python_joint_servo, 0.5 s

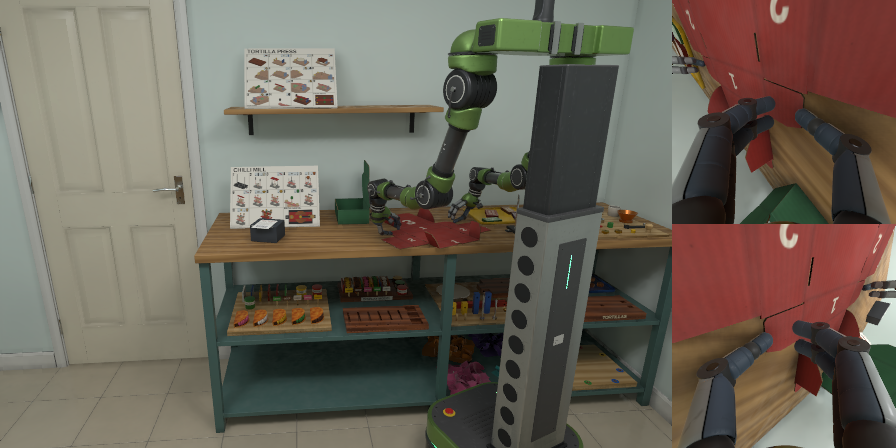R joints 12 19 67 7 -78 -105, 604 -219 908, 11 70 -70, -14 71 69, 22, tips 0 -21 145, 12 18 146, -12 18 146. L joints 2 15 73 5 -78 -91, 596 132 908, 14 -70 -70, 10 72 -69, 22, tips 0 21 145, 12 -18 146, -12 -18 146. Torso joints 772. Base. Camera -1032 1237 1542, 85 -43 -30, -45 -89 -1
right.servo_j([0.213, 0.334, 1.177, 0.123, -1.354, -1.828])
right.gripper.move(0.022)
right.move_thumb(0.000, -0.021, 0.145)
right.move_index(0.012, 0.018, 0.146)
right.move_middle(-0.012, 0.018, 0.146)
left.servo_j([0.034, 0.263, 1.279, 0.081, -1.366, -1.595])
left.gripper.move(0.022)
left.move_thumb(0.000, 0.021, 0.145)
left.move_index(0.012, -0.018, 0.146)
left.move_middle(-0.012, -0.018, 0.146)
torso.move(0.772)
base.move(0.000, 0.000, 0.000)

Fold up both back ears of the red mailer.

right.servo_j([0.176, 0.308, 1.333, 0.122, -1.486, -1.774])
right.gripper.move(0.011)
right.move_thumb(0.000, -0.016, 0.145)
right.move_middle(-0.012, 0.019, 0.147)
left.servo_j([-0.005, 0.252, 1.413, 0.082, -1.486, -1.549])
left.gripper.move(0.011)
left.move_thumb(0.000, 0.016, 0.145)
